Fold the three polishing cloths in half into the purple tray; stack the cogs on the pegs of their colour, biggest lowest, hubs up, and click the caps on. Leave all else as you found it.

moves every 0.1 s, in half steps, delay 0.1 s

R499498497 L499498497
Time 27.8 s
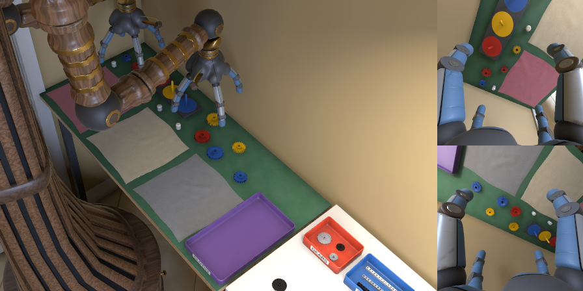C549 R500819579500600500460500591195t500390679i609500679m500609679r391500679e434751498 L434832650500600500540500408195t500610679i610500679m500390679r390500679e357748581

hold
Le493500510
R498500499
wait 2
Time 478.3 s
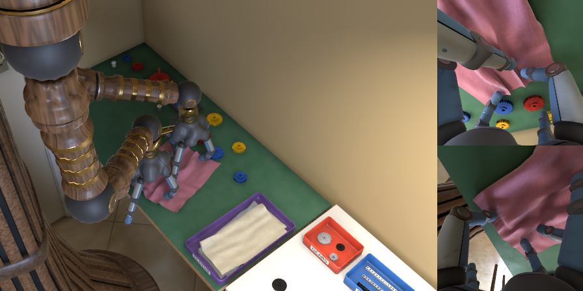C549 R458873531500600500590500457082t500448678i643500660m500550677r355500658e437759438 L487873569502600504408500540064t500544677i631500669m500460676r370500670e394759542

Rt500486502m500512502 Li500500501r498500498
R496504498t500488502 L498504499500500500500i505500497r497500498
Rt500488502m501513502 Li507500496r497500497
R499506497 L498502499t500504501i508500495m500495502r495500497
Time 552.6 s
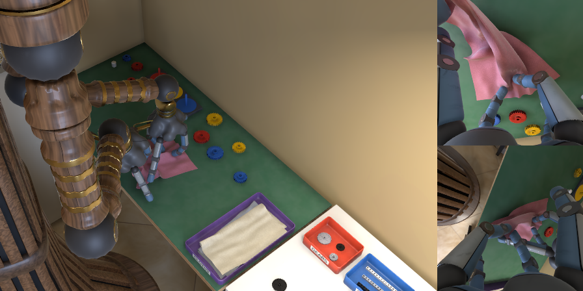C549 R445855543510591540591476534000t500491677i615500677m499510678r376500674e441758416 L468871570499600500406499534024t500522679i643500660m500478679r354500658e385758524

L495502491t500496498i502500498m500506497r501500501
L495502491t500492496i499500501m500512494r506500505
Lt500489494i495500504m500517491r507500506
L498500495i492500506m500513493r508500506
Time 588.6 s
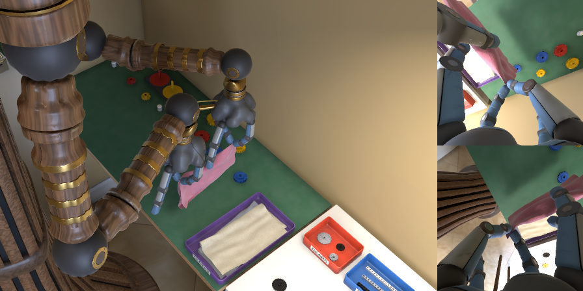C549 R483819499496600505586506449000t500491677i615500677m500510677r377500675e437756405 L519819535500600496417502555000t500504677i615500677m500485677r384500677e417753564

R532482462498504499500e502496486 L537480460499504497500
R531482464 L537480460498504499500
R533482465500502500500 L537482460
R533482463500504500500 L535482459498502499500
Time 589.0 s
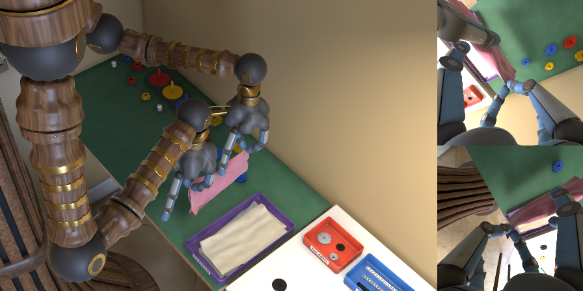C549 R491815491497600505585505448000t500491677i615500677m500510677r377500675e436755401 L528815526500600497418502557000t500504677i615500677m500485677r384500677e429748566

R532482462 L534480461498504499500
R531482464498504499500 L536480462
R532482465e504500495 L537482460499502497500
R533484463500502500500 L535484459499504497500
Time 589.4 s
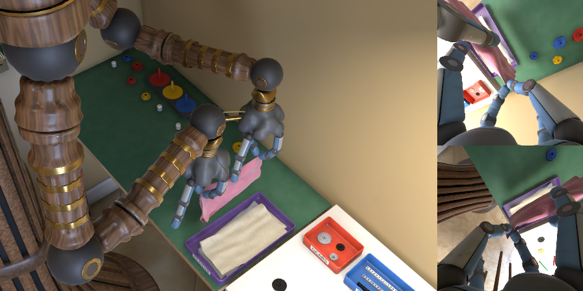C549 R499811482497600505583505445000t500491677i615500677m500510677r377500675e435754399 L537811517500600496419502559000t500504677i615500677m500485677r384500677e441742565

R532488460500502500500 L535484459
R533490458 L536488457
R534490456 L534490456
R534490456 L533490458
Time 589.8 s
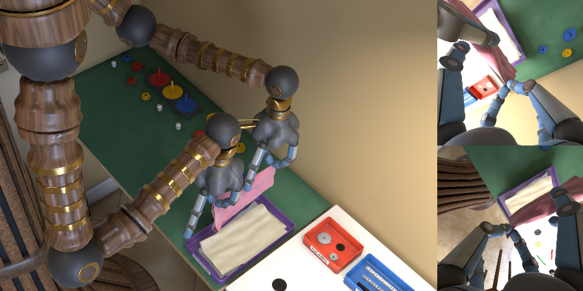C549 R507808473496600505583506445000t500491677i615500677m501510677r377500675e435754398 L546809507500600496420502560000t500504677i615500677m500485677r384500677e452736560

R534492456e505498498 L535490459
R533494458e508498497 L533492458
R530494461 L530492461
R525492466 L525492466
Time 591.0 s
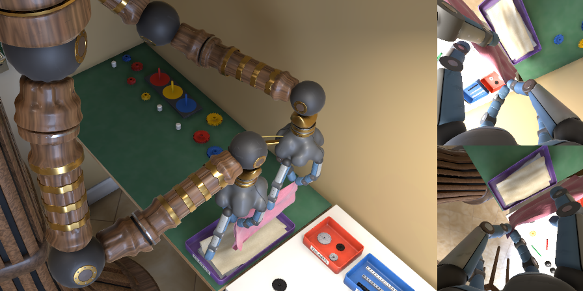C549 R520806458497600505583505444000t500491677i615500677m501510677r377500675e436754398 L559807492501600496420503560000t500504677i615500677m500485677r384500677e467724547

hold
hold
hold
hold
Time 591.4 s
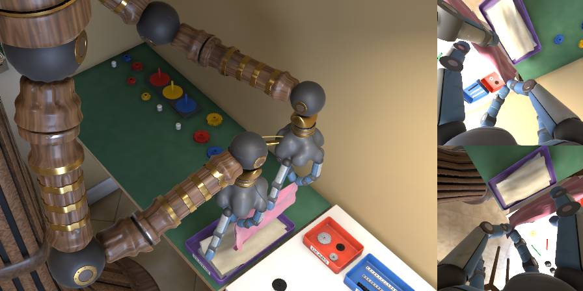C549 R520806458497600505583505444000t500491677i615500677m501510677r377500675e436754398 L559807492501600496420503560000t500504677i615500677m500485677r384500677e467724547

hold
hold
R497500501 L496498503
R497508501e504510500 L496506503e508502502
R497520501e504524500 L495520502e508516502
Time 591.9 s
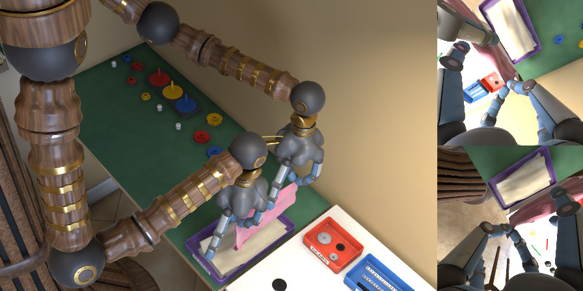C549 R520806458497600505583505444000t500491677i615500677m500510677r377500675e436754398 L559807492501600496420503560000t500504677i615500677m500485677r384500677e467724547

R497534501e501536503 L497534501e505530498
R497546501e500542504 L497546501e505534494
R497546501e500542504 L497546501e505536494
R497542501e500542504 L497540501e503536495
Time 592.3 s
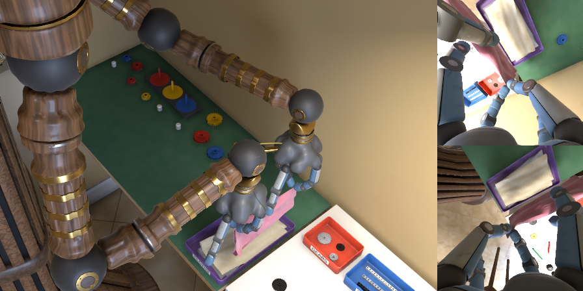C549 R520812458497600505583505444000t500491677i615500677m500510677r377500675e436760397 L558813492501600496420503560000t500504677i615500677m500485677r384500677e468730547

R497536501e500540504 L496534503e504536497
R497536501e501540503 L495536502e504534497
R497536501e501540503 L496536500e504534495
R497536501e502540505 L497534501e504534495
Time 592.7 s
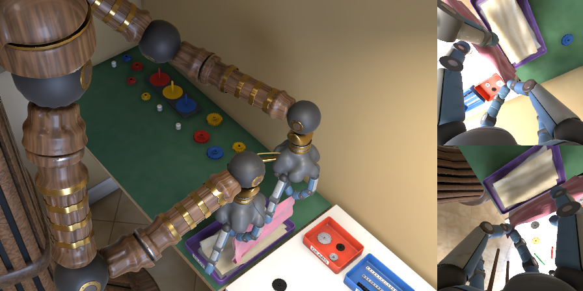C549 R520823458497600505583505444000t500491677i615500677m500510677r377500675e436769397 L558824493501600496420503560000t500504677i615500677m500485677r384500677e468739547

R497532501e502540505 L497532501e504534495
R497524501e502540505 L497524501e504534500
R497510501e502528505 L497510501e504520500
Re502510505 L496500503
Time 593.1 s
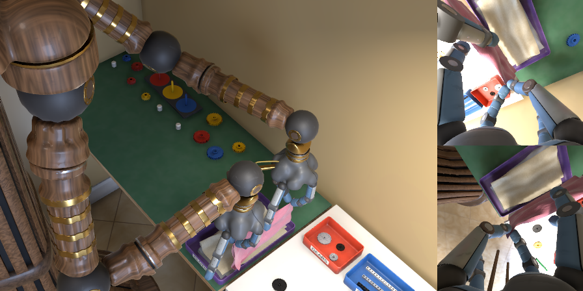C549 R520831458497600505583505444000t500491677i615500677m500510677r377500675e436778397 L558831492501600496420503560000t500504677i615500677m500485677r384500677e468748547

hold
hold
hold
R497500501
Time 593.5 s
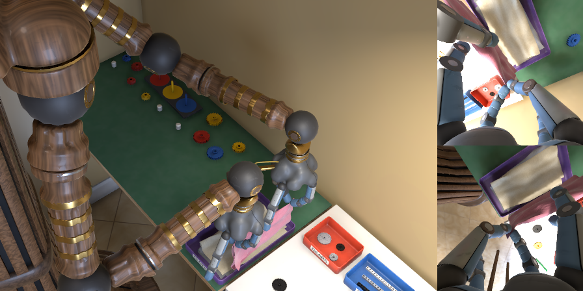C549 R520831458497600505583505444000t500491677i615500677m500510677r377500675e436779397 L558832493501600496420503560000t500504677i615500677m500485677r384500677e468749548

hold
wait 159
R495504502 L496504503
R494512504 L495510502
R494520504 L494518504
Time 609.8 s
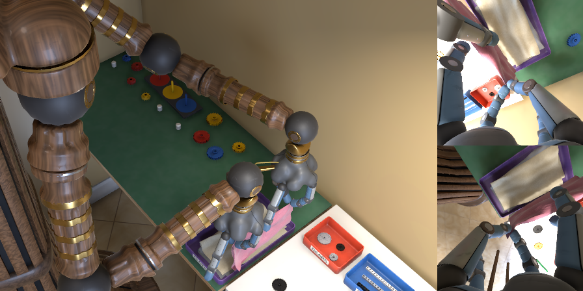C549 R519832458496600505583505445000t500491677i615500677m501510677r377500675e436779397 L558833493501600496420503560000t500504677i615500677m500485677r384500677e468749547

R494524504 L493522505
R493524505 L491522505498500499500
R489524508 L490522506
R489522510 L489522510
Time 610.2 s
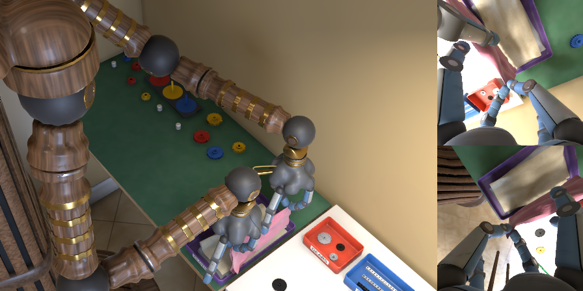C549 R519837459496600505583505445000t500491677i615500677m501510677r377500675e436778397 L558837493501600495420503560000t500504677i615500677m500485677r384500677e467750547

R487520514 L487520514
R486518515 L486518515
R484518515 L486518515
R484518515 L486518515
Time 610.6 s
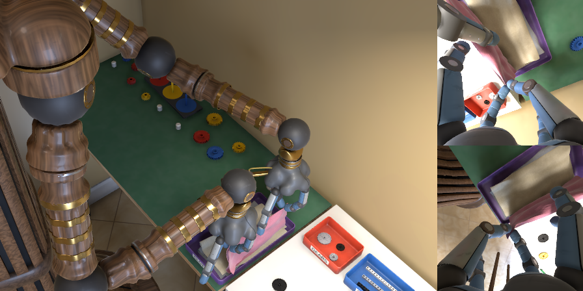C549 R516843462496600504583505444000t500491677i615500677m501510677r377500675e435778396 L555843496501600495420504560000t500504677i615500677m500485677r384500677e464752548

R486518515 L485518517
R485518517 L485516517
R483516516e505500498 L483516516
R483516516 L483516516
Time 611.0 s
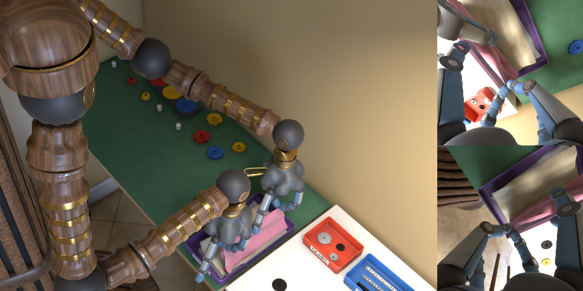C549 R513847465497600504583505444000t500491677i615500677m501510677r377500675e434778396 L552847500501600495420504560000t500504677i615500677m500485677r384500677e461755550

R483516516 L483516516
R483516516 L484516519
R483516516 L484516519
R483516516 L483516516
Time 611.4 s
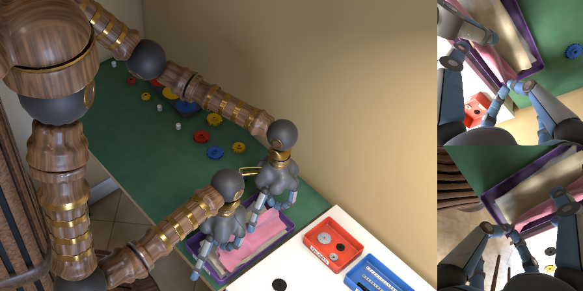C549 R510851469497600504583505444000t500491677i615500677m501510677r377500675e435778396 L549851503501600495420504560000t500504677i615500677m500485677r384500677e458758552

R483516516 L483516516
R483518516 L483518516
R486518515 L483518516
R486516515 L486516515
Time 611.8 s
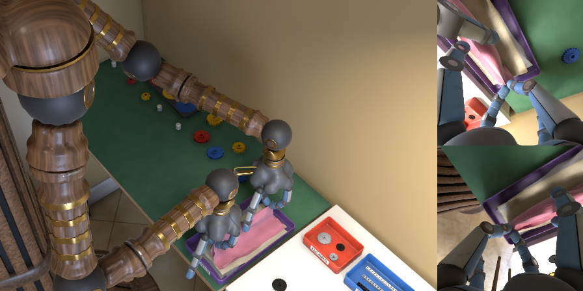C549 R507856472497600504583505444000t500491677i615500677m501510677r377500675e434778397 L546855507501600495420504560000t500504677i615500677m500485677r384500677e454761554

R487512514 L487512514
R490508511 L489510510
R492506507 L492506507
hold
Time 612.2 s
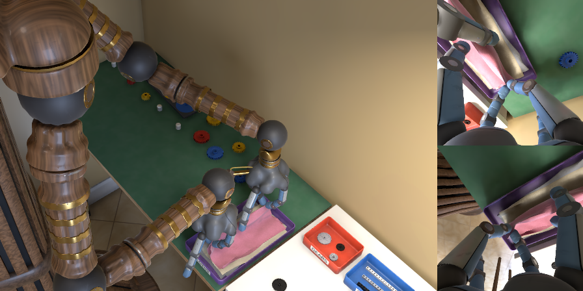C549 R505858474497600504583505444000t500491677i615500677m501510677r377500675e434779398 L544858509501600495420504560000t500504677i615500677m500485677r384500677e451762555

hold
L497498501
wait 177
R496502505 L496502505
R492506507 L492504507
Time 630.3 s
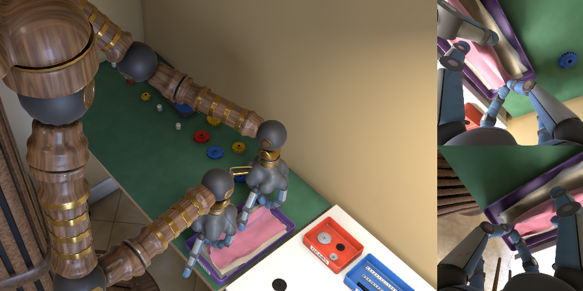C549 R505859475497600505583505444000t500491677i615500677m501510677r377500675e434779398 L544859510501600495420504560000t500504677i615500677m500485677r384500677e451763556

R489508510498498499500 L489508510499500502500
R488508512 L488510512
R488508512 L487510514
R488510512e506500501 L487510514
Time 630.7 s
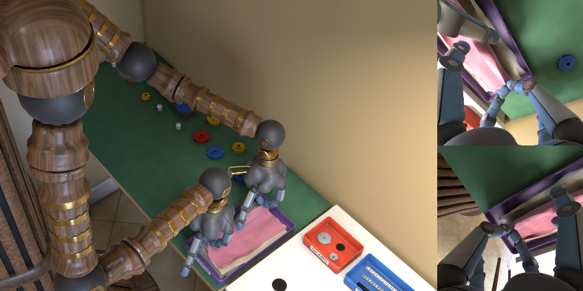C549 R503861477497600504583505445000t500491677i615500677m501510677r377500675e434779398 L542861512500600495420503560000t500504677i615500677m500485677r384500677e450763556

R488510512 L488508512
R489508510 L490506511
R491504509 L491504509
R495502506 L493502505
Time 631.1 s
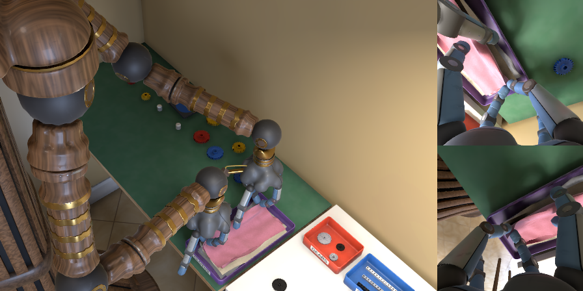C549 R501863479497600504584505445000t500491677i615500677m501510677r377500675e435779398 L540863514500600495420503560000t500504677i615500677m500485677r384500677e447765557

L494502504
R497500501 L496500503
hold
hold
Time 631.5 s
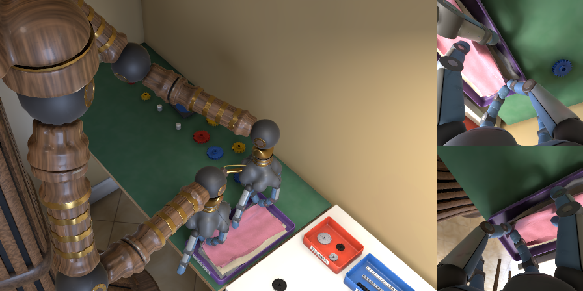C549 R500864480497600504583505445000t500491677i615500677m501510677r377500675e435779399 L540864515500600495420503560000t500504677i615500677m500485677r384500677e446765558

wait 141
Rr494500497
Rt500505496i506500497m500490493 Lt500495496i506500497m500511494r494500497
Rt500495499i519500490m500502498r489500492 Lt500508500i519500490m500501499r481500490
Rt500487501i521500488m500512501r484500488 Lt500517502i520500489m500493502r478500487
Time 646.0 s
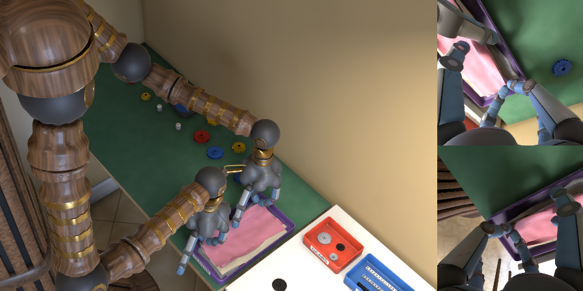C549 R500864480497600504583505445000t500491677i615500677m500510677r375500673e435779399 L540863515500600495420503560000t500504677i616500677m500485677r384500677e447765558

Rt500486503i516500490m500514503r487500491 Lt500520503i520500487m500490503r480500487
Rt500490502i514500489r488500490 Lt500513502i514500489r486500489
Ri511500491 Lt500505500i510500492m500495501
Rr495500496
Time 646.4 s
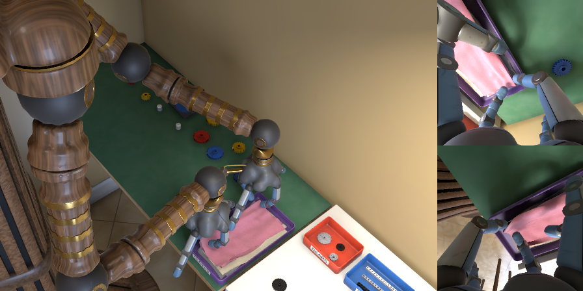C549 R500864480497600504583505445023t500478679i637500665m500521678r359500662e435779399 L540863515500600495420503560023t500522679i639500664m500479679r360500663e447765558

Rr497500497 Lr496500496
R497498501r495500496
R497496501r498500498 L497496501
L497494501r497500497
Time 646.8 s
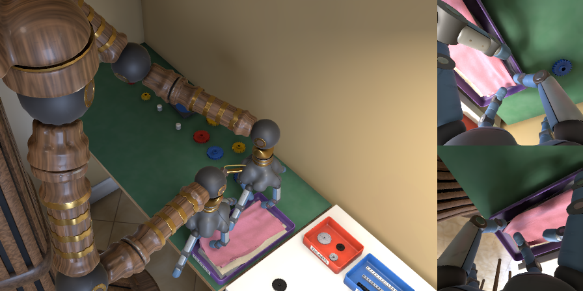C549 R500864480497600504583505445028t500476679i646500657m500524679r355500659e435779399 L540863515500600495420503560028t500524679i646500658m500476679r358500661e447765558

R495494502 L496494503
R494492504 L494494504e503498508
R494490504 L493490505r497500497
R493488505 L494486508
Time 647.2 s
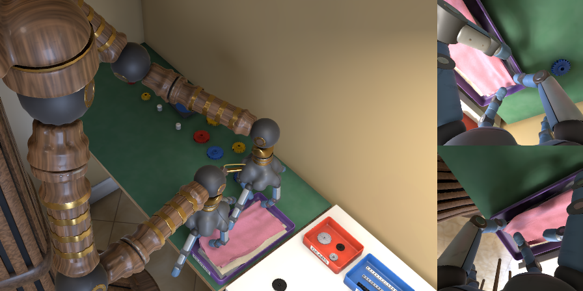C549 R500862480497600504583505445028t500476679i646500657m500524679r354500658e435779399 L539863515500600495420503560028t500524679i646500658m500476679r359500662e446766559

R492486507 L492486507r497500497
R490484511 L489484508r497500497
R489480513 L489480510r497500497
R488476512 L489476510r497500497
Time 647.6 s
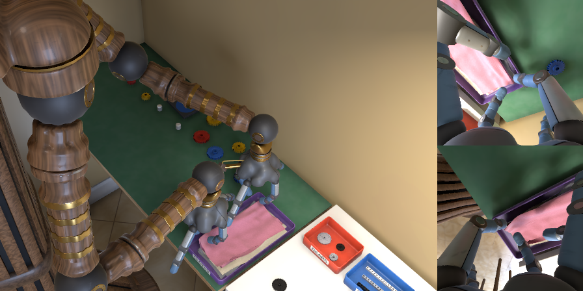C549 R499860481497600504583505445028t500476679i646500657m500524679r354500658e435779399 L538860517500600495420503560028t500524679i646500658m500476679r360500663e444767560

R488474512 L488474512r497500497
R488472512 L488470512
R489468513 L487468514r495500496
R489466513 L489466513
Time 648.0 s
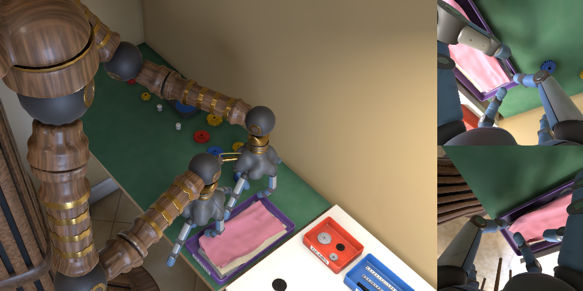C549 R497855484497600504583505445028t500476679i646500657m500524679r354500658e434779399 L536855519500600495420503560028t500524679i646500658m500476679r363500665e440769563

R489468510e507500503 L491468509r495500496
R492472507 L490472506r495500496
R494476504 L493476505r496500496
R496484503 L496484503
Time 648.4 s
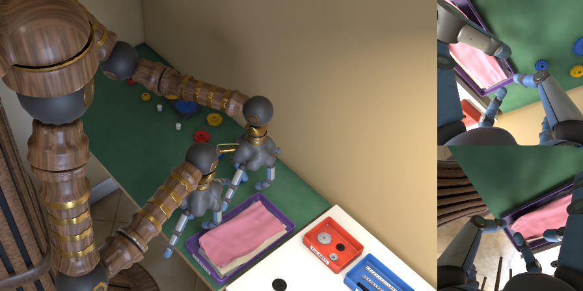C549 R495847486497600504584505445028t500476679i646500657m500524679r354500658e435779399 L534847521500600495420504560028t500524679i646500658m500476679r358500661e437770564

R497494501 Lr496500496
hold
hold
R485490486 L505494504503500499500
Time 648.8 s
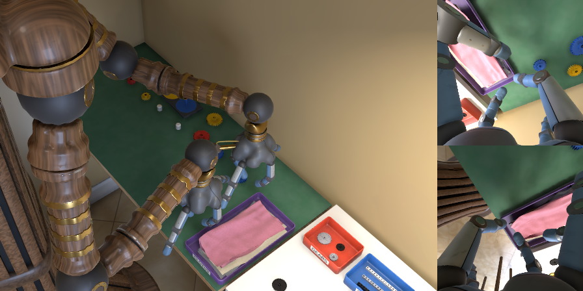C549 R495845486497600504583505445028t500476679i646500657m500524679r354500658e435779400 L534845522500600495420503560028t500524679i646500658m500476679r358500661e437770565

R470480470 L511490510504500500500
R459474456 L513488515506500501500
R453468444e482474431 L510486525507498499500
R456464439e483468430 L499484539505492498500
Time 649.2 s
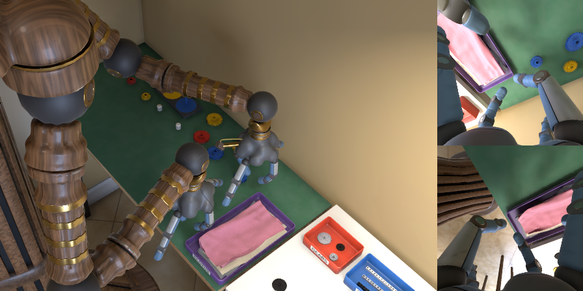C549 R488841479497600504584505445028t500476679i646500657m500524679r354500658e432777392 L537843524500600499420501560028t500524679i646500658m500476679r357500661e440768565

R464464441 L482484551502488501500
R475470450 L467488560500484500500
R483476461 L456492568500480500500e448524515
R490482475 L449496569500476500500e442524510
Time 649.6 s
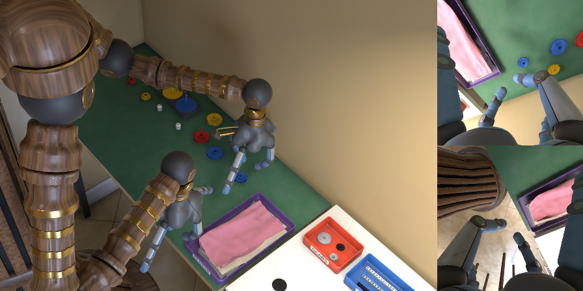C549 R482834467497600504584505445028t500476679i646500657m500524679r354500658e427769377 L533841534500600500415500553028t500524679i646500658m500476679r357500661e434770568

R495488487 L447500570502474501500
R499492493 L446502567502474501500
R501492494 L444502566502474501500r495500496
R500490496 L443502568502474501500
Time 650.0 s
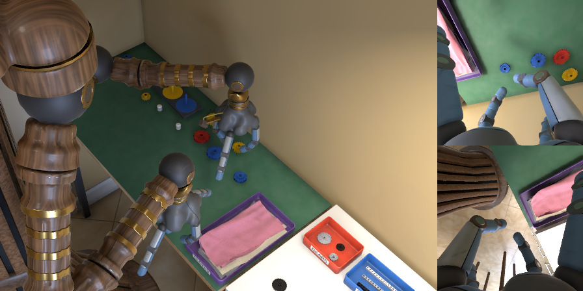C549 R481831463497600504583505445028t500476679i646500657m500524679r354500658e425767374 L521840551501600500406501533028t500524679i646500658m500476679r357500660e419777567

R498492495 L443504568501474503500r497500497
R498492495 L447504564501476503500
R499494497 L454502554502480501500
R499496497 L465502541502484501500
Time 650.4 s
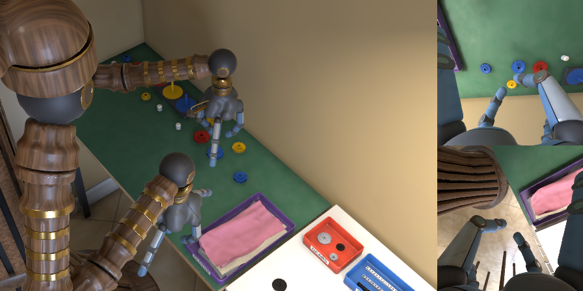C549 R481829462497600504584505445028t500476679i646500657m500524679r354500658e425767373 L511841564501600500401501517028t500524679i646500658m500476679r354500657e407781561

R499496497 L475502528502488501500
L487500514
hold
hold
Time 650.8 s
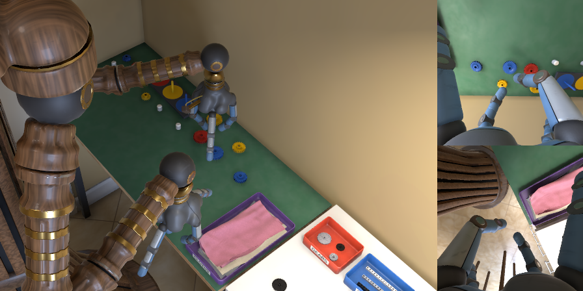C549 R481829462497600504583505445028t500476679i646500657m500524679r354500658e425767373 L505841571501600500400501508028t500524679i646500658m500476679r354500657e402782557

hold
Lt500504502i498500502m500496502r502500502
L497498501t500525507i490500508m500475507r510500508
Lt500546508i478500515m500447507r523500516
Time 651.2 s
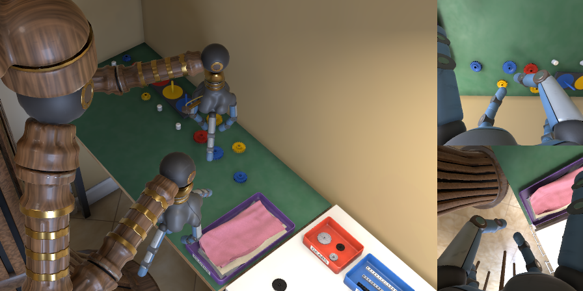C549 R481829462497600504583505445028t500476679i646500657m500524679r354500658e425767373 L505841571500600500400500508033t500527680i645500659m500474680r355500658e402782557

Lt500567500i473500516m500427499r531500518
Lt500558494i474500513m500443495r527500514
Lt500538492m500462492r516500507
hold
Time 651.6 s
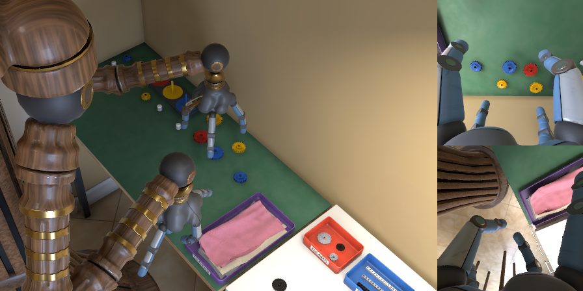C549 R481829462497600504583505445028t500476679i646500657m500524679r354500658e425767373 L505841571500600500400500508178t500600682i615500677m500401683r386500677e402782557

Lt500507498m500493497
hold
Lt500501499
L497502501t500488500i494500500m500505500r506500500
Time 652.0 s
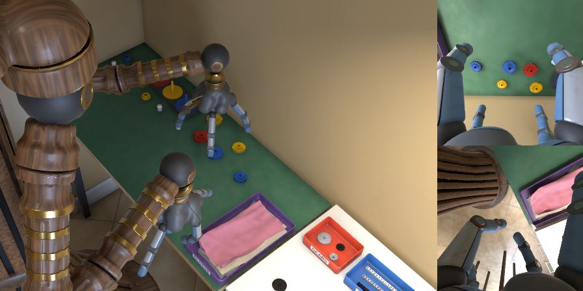C549 R481829462497600504583505445028t500476679i646500657m500524679r354500658e425767373 L505841571500600500400500508195t500611679i610500679m500391679r390500679e402782557

L497504501t500487500i488500500m500511500r512500500
L497508501t500489500i488500500m500512500r512500500
L500510500t500493500i489500500m500511500r511500500
L500512500t500495500i488500500m500511500r512500500
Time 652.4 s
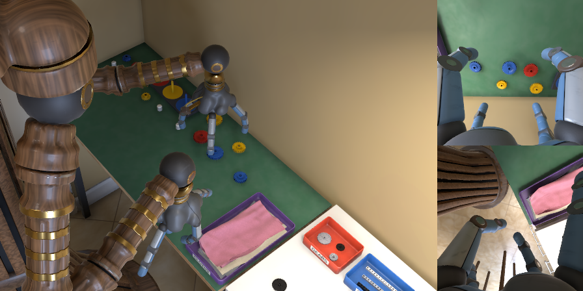C549 R481829462497600504583505445028t500476679i646500657m500524679r354500658e425767373 L505843571500600500400500508174t500597679i598500679m500403679r403500679e402782557

L497512501t500496500i488500500m500511500r512500500
L497514501t500495500i488500500m500511500r512500500
L497512501t500493500i488500500m500511500r512500500
L499512502t500492500i488500500m500511500r512500500
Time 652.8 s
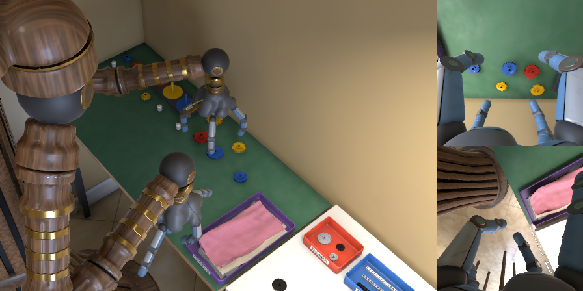C549 R481829462497600504583505445028t500476679i646500657m500524679r354500658e425767373 L506846571500600500400500508154t500590679i583500679m500416679r417500679e402782557

L500514500t500491500i488500500m500511500r512500500
L500514500t500491500i488500500m500511500r512500500
L497512501t500491500i488500500m500511500r512500500
L497512501t500491500i488500500m500512500r512500500
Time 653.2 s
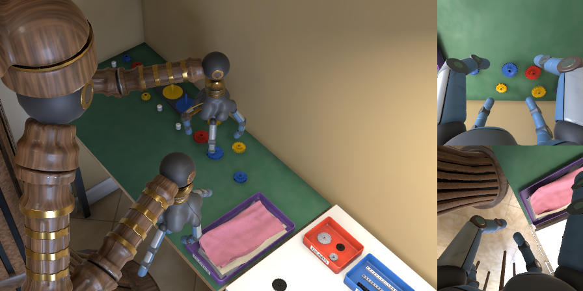C549 R481829462497600504583505445028t500476679i646500657m500524679r354500658e425767373 L506849571500600500400500508130t500579679i569500679m500429679r432500679e402782557

L498512499t500491500i488500500m500512500r512500500
L498512499t500489500i488500500m500512500r512500500
L497512501t500488500i488500500m500513500r512500500
L499512502t500488500i495500500m500512500r505500500
